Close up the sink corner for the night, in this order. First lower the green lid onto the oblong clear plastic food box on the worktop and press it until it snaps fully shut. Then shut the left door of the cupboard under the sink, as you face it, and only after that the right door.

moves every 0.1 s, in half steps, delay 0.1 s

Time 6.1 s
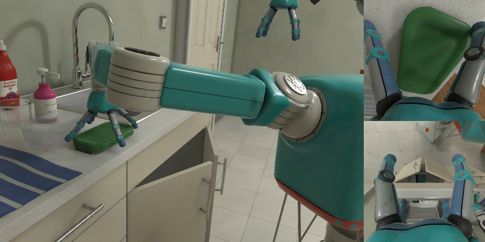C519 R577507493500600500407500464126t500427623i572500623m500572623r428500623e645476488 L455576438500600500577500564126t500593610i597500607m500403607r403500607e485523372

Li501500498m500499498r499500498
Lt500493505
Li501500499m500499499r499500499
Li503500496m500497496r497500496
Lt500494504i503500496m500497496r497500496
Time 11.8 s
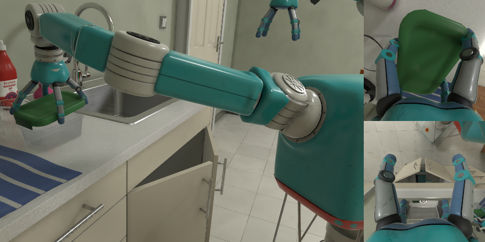C519 R577507493500600500407500464126t500427623i572500623m500572623r428500623e645476488 L424556432493598516579496562126t500582618i561500625m500412614r440500627e484518379

L501514497
L502516499
L500512500
L499508498
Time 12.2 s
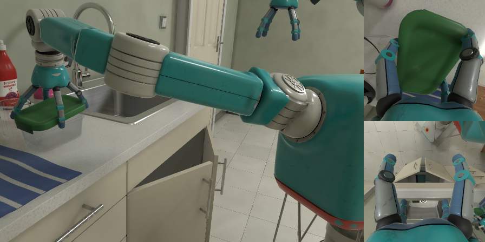C519 R577507493500600500407500464126t500427623i572500623m500572623r428500623e645476488 L425559432493598516579496562126t500582618i561500625m500412614r440500627e484518378

L500504500
L501502504
L503498508
L501498508
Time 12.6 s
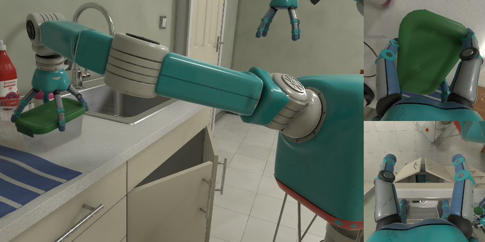C519 R577507493500600500407500464126t500427623i572500623m500572623r428500623e645476488 L424561432493598516578496562126t500582618i561500625m500412614r440500627e484518378

L500500506498500501500
L501502504494500502500
L503504503489500504500
L501506504487500505500
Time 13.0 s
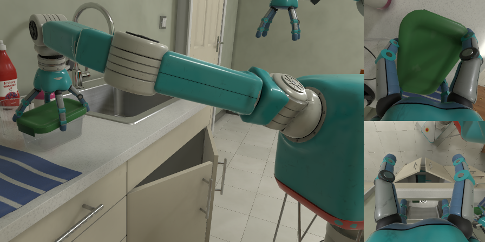C519 R577507493500600500407500464126t500427623i572500623m500572623r428500623e645476488 L425562434492599514578498562126t500582618i561500625m500412614r440500627e484518379

L501506504489498506500
L501504502493498505500
L500500500496500501500
L496498500497500499500
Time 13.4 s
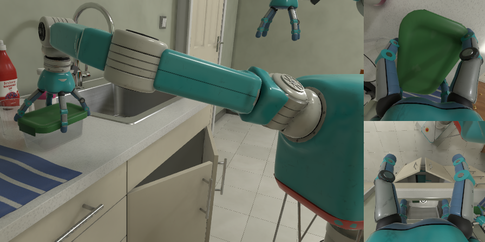C519 R577507493500600500407500464126t500427623i572500623m500572623r428500623e645476488 L425563435488599506578506562126t500582618i561500625m500412614r440500627e483517381

L494498500499500496500
L496498500498500494500
L496500500497500492500
L496500501497500492500
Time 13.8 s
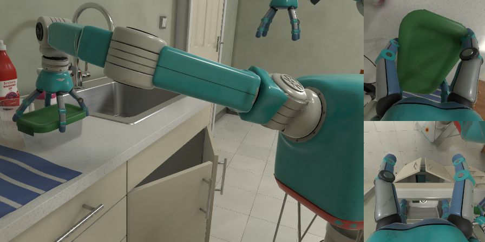C519 R577507493500600500407500464126t500427623i572500623m500572623r428500623e645476488 L424564435490599504578505562126t500582618i561500625m500412614r440500627e483516384

L498502501494500489500
L498502501493500488500
L498500501497500491500
hold
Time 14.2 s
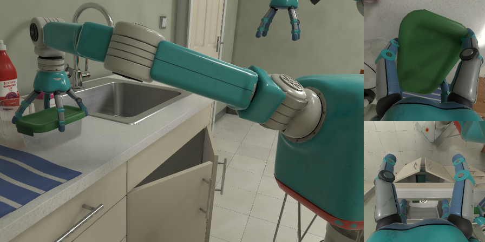C519 R577507493500600500407500464126t500427623i572500623m500572623r428500623e645476488 L423565435498600500578501562126t500582618i561500625m500412614r440500627e481514391

L501498497
hold
hold
L499502498
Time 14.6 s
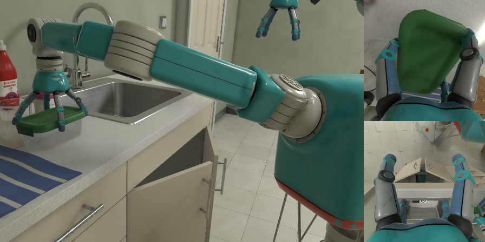C519 R577507493500600500407500464126t500427623i572500623m500572623r428500623e645476488 L423565435500600500578500562126t500582618i561500625m500412614r440500627e481514392

L501506497
L501510497
L501512497
L501516497
